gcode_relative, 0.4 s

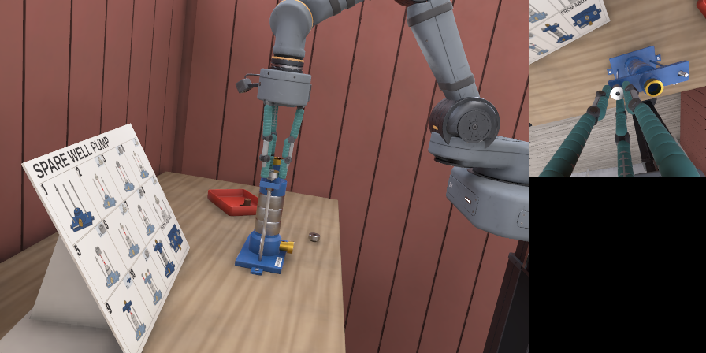R 550 118 215, 0 0 -100, 45 -89 0, 28. Base. Camera 461 1018 410, 11 -97 -23, -98 -14 13

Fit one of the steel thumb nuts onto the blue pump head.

G91 G1 X0.0 Y0.0 Z0.8 A0.0 B0.0 C17.7 S43.2
